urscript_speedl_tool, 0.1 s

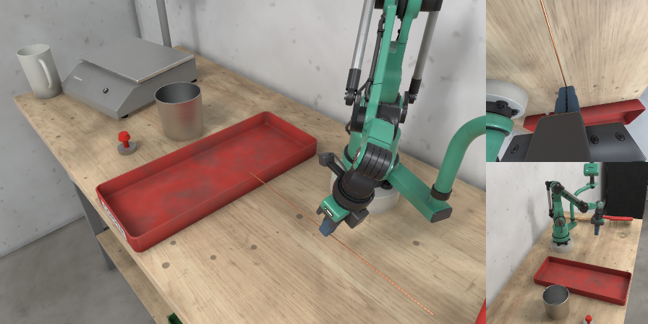R 122 476 433, -19 95 25, -80 0 -60, 1. Camera 568, -2 61 79, 100 4 0

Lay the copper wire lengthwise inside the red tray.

speedl(in_tool([-0.084, 0.038, 0.028, 0.19, 0.02, 0.55]), a=5)
rq_move(252)
